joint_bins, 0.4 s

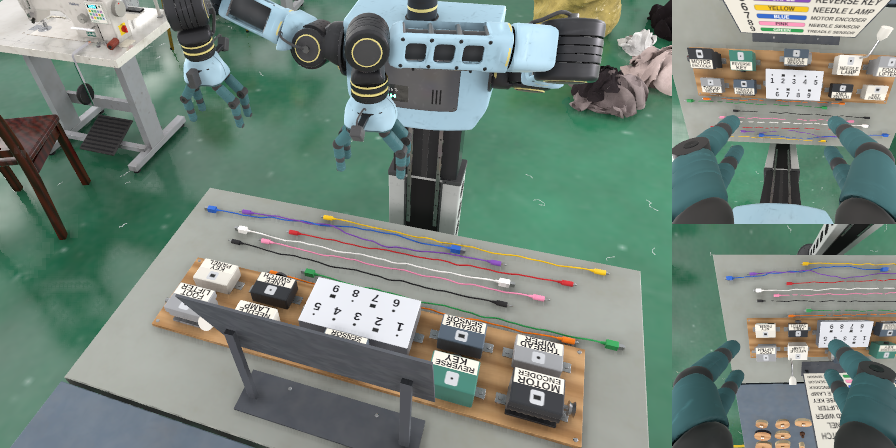R joints 15 111 10 119 -56 103 121, 329 -356 493, -4 2 -100, 0 100 2, 92, tips 19 -54 131, 19 54 132, -19 54 132, -19 -54 132. L joints 123 15 -95 89 -59 95 -14, 410 -3 497, 2 2 -100, 3 -100 -2, 91, tips 19 53 131, 19 -54 131, -19 -54 131, -19 54 131. Torso joints 863. Base. Camera 1119 225 1085, -65 -29 -70, -33 94 -7

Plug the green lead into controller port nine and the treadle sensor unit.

126 113 70 135 104 105 105 132 128 141 128 128 116 128 128 116 128 128 140 128 133 152 107 178 106 116 171 135 128 116 128 128 139 128 128 139 128 128 117 128 128 128 128 128
